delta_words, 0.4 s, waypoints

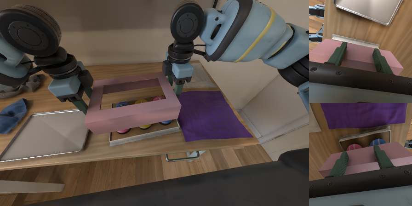R 71 269 293, -1 100 0, 22 0 -97, 61. L -220 268 224, 0 100 -1, -22 1 98, 62. Base. Head -8 50. Camera 405, 0 77 64, 100 0 0

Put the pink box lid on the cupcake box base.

R left 4 tipaway 0 close 1 L right 2 away 1 cw 1 tipright 1 close 1 B490477500 E500500
